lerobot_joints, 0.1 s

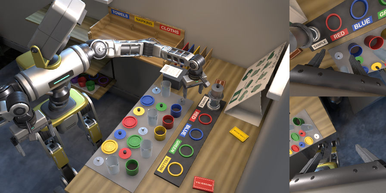R joints 118 64 -83 129 -59 106 -109, 287 -227 348, 0 0 -100, 0 -100 0, 110. L joints 29 67 -15 80 66 -101 -28, 409 534 138, 1 1 -100, -41 -91 -1, 76. Torso joints 462. Base. Camera 994 -351 1209, -50 47 -73, 69 72 -2
{"right_j1.pos": 117.7, "right_j2.pos": 63.8, "right_j3.pos": -82.8, "right_j4.pos": 129.3, "right_j5.pos": -59.2, "right_j6.pos": 106.0, "right_j7.pos": -109.2, "right_grip.pos": 100, "left_j1.pos": 29.0, "left_j2.pos": 66.9, "left_j3.pos": -15.1, "left_j4.pos": 79.5, "left_j5.pos": 66.3, "left_j6.pos": -100.6, "left_j7.pos": -28.0, "left_grip.pos": 70, "t1.pos": 462.4, "forward.pos": 0.0, "left.pos": 0.0, "turn_left.pos": 0.0}

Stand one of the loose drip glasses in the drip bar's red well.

{"right_j1.pos": 117.7, "right_j2.pos": 63.8, "right_j3.pos": -82.9, "right_j4.pos": 129.3, "right_j5.pos": -59.3, "right_j6.pos": 106.0, "right_j7.pos": -109.2, "right_grip.pos": 100, "left_j1.pos": 16.2, "left_j2.pos": 79.2, "left_j3.pos": -14.0, "left_j4.pos": 87.5, "left_j5.pos": 79.3, "left_j6.pos": -91.8, "left_j7.pos": -23.8, "left_grip.pos": 70, "t1.pos": 462.9, "forward.pos": 0.0, "left.pos": 0.0, "turn_left.pos": 0.0}
